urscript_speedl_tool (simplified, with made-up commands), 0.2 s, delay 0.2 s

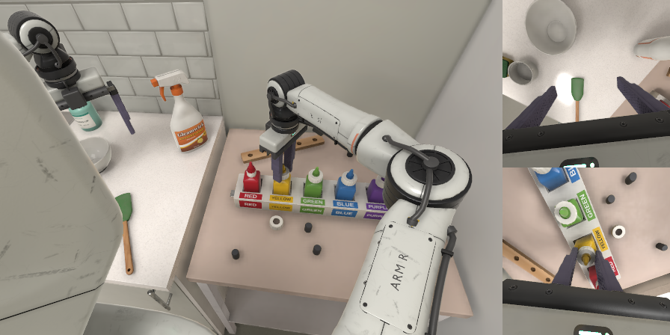R 55 563 465, 1 100 0, -66 0 -75, 36. L -397 440 491, 0 100 0, 84 0 55, 128. Base. Camera 1538, -4 76 65, 100 6 0

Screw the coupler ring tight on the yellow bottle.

right: speedl(in_tool([-0.002, 0.002, -0.001, 0.01, 0.00, 1.95]), a=5)
right: rq_move(211)
left: speedl(in_tool([0.000, 0.000, 0.000, 0.00, 0.00, 0.00]), a=5)
left: rq_move(0)
set_base([0.000, 0.000, 0.00])
